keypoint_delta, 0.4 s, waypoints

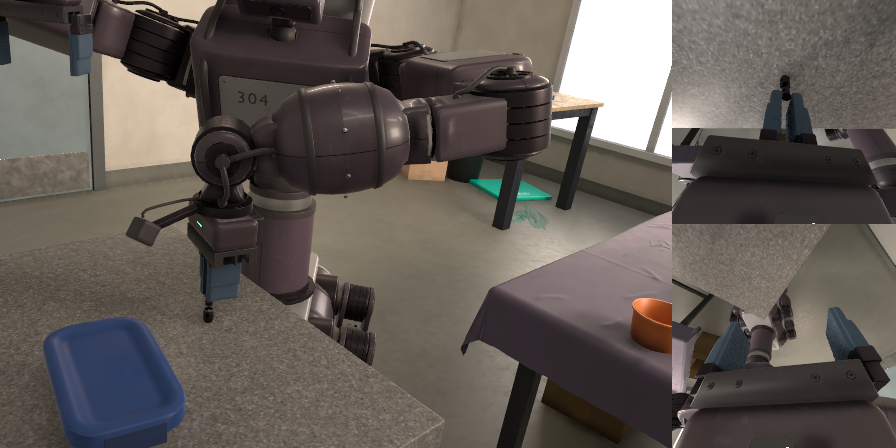R -363 133 786, 0 100 0, -100 0 6, 94. L -105 365 665, 0 100 0, -52 0 85, 10. Camera 411, 4 37 93, 99 -11 0

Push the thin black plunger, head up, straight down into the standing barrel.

R500500500 L500502499505500491494500508
